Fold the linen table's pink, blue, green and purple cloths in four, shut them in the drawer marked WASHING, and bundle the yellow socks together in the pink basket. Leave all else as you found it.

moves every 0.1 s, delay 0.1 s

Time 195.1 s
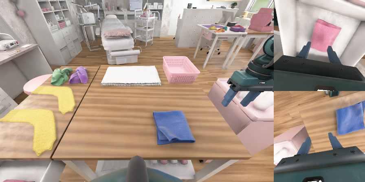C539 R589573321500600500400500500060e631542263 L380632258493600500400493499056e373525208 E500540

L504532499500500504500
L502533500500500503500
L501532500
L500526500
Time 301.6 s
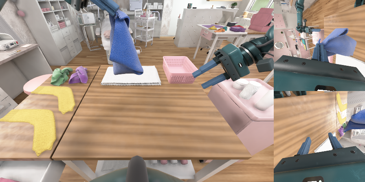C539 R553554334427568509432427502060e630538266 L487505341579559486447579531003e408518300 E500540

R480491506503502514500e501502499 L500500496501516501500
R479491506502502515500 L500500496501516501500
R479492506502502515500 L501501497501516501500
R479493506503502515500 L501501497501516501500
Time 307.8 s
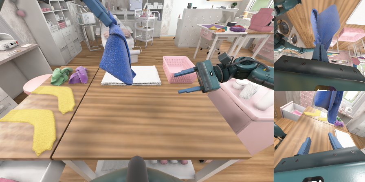C539 R539562338406535505486450586060e628543270 L482512338563577501514487598003e407521300 E500540

R501507500487503502500 L497503500514507498500
R501507500487503502500 L497503500515507497500
R500507499486503502500 L498503500515507497500
R500507500486504502500 L498503500514507497500
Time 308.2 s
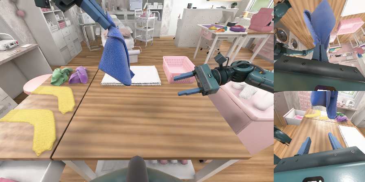C539 R539565338406533502491469595060e628544271 L481513338566574510524466591003e403525298 E500540

R501507500487504501500 L498503500514507498500e489508494
R501507500487503501500 L497503500515507498500
R500506500487503502500 L497503500515507497500
R500507500487503502500 L498503500514507497500
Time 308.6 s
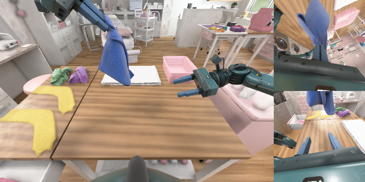C539 R539568338405532500496488599060e627544272 L480514338570569518532447579003e398529296 E500540

R501506500489503501500 L498502500511506498500
R501504499493502501500 L499501499508504499500
R500502500497501501500
R500501500 L500500500501501500500
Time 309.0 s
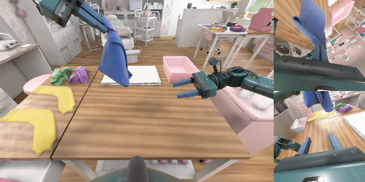C539 R539570338405530500499500600060e627545272 L480515338573565522536438569003e396532295 E500540

hold
hold
hold
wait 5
R496499504499498501520 L500499497
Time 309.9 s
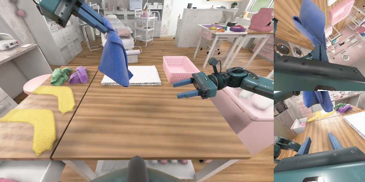C539 R539570338405530500499499600060e627545272 L480515338573565521536438569003e396532295 E500540

R490499508499496503500 L500498493
R484499512499494504500 L499497490
R482498515499493505500e482504526 L499497488
R480498517499493506500e478505529 L500496486
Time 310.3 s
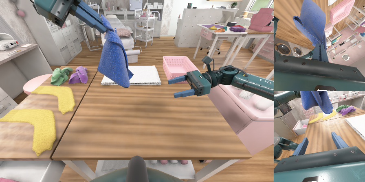C539 R534569343403525491491501600080e621547281 L479514334573565521536438569003e395531294 E500540

R480498517499493506500 L500496486
R480498516499492506500 L500496486
R480498516499492506500 L500496486
R480498516499493506500 L500496486
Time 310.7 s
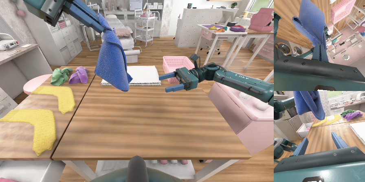C539 R525568350403516480480501598080e609551293 L480512328573565521536438569003e393531292 E500540

R480498516499493506500 L500497487
R480498517499493506500 L500496487
R481498516499493506500 L500496487
R485498512499494505500 L499497489e496494495
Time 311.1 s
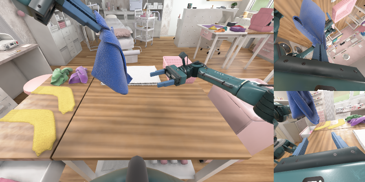C539 R517567357405507469469501595080e594554303 L480511322573565521536438569003e392530291 E500540

R489499508499496503500 L500498492e496497496
R494499504
hold
R500500500500500500500 L500500500
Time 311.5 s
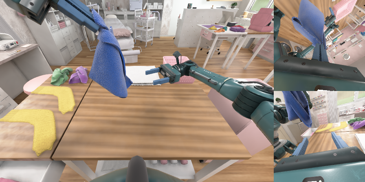C539 R514567359406504466466501594080e586555306 L480510320573565521536438569003e391529290 E500540

hold
hold
hold
hold
